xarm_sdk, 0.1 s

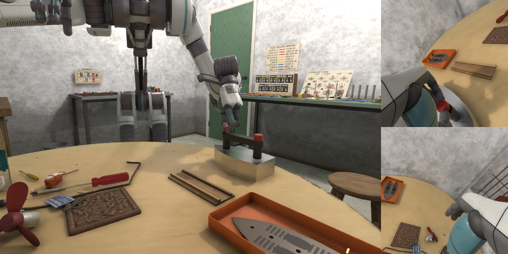R 612 -211 423, 0 0 -100, 100 0 0, 119, tips 21 -14 152, 30 130 154, 6 130 155. L 543 263 113, -1 2 -100, -99 12 1, 10, tips 25 -36 133, 26 -77 134, 9 -56 78. Base. Camera 1236 -54 291, -95 25 -21, 25 97 0
right.set_servo_cartesian([612.0, -210.9, 423.0, -180.0, 0.1, 90.1])
right.set_gripper_position(850)
right.move_thumb(21.3, -13.6, 151.9)
right.move_index(30.0, 129.6, 153.6)
right.move_middle(5.7, 130.3, 154.5)
left.set_servo_cartesian([542.9, 262.5, 113.2, 179.6, 1.0, -96.8])
left.set_gripper_position(71)
left.move_thumb(25.2, -36.0, 133.0)
left.move_index(26.4, -76.9, 134.4)
left.move_middle(8.9, -55.9, 78.2)
base.move(0.0, 0.0, 0.0)

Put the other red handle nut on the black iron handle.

right.set_servo_cartesian([612.4, -211.8, 422.3, -179.9, 0.1, 90.1])
right.move_index(30.0, 129.5, 153.6)
right.move_middle(5.7, 130.2, 154.5)
left.set_servo_cartesian([545.1, 260.9, 113.2, 179.6, 0.0, -124.1])
left.set_gripper_position(0)
left.move_thumb(25.2, -41.1, 131.9)
left.move_index(26.8, -71.0, 131.8)
left.move_middle(8.9, -55.9, 78.1)
base.move(-0.1, -0.1, 0.0)
